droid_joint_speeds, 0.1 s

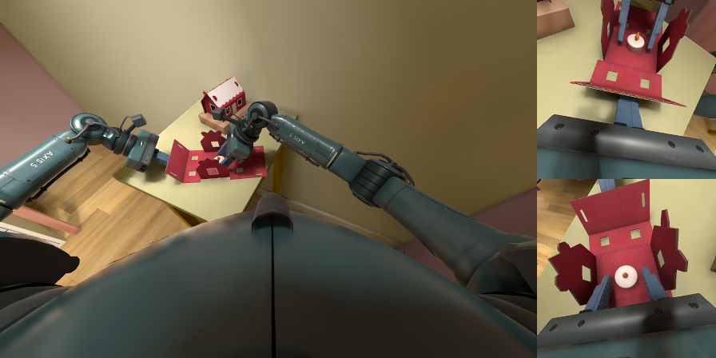R joints 55 2 -62 71 -105 68 -44, 466 157 17, -8 66 -75, 99 13 0, 52. L joints 29 62 -35 90 -71 73 -75, 449 289 16, 8 -70 -71, -99 -12 1, 0. Torso joints 333. Base. Camera 100 0 450, 57 1 -82, 2 -100 0

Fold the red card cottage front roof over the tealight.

[0.00, 0.00, 0.00, 0.01, 0.00, 0.00, 0.00, 0.53, 0.01, -0.06, 0.00, 0.06, 0.01, -0.05, 0.08, 1.00, 0.000, 0.000, 0.000, 0.00]
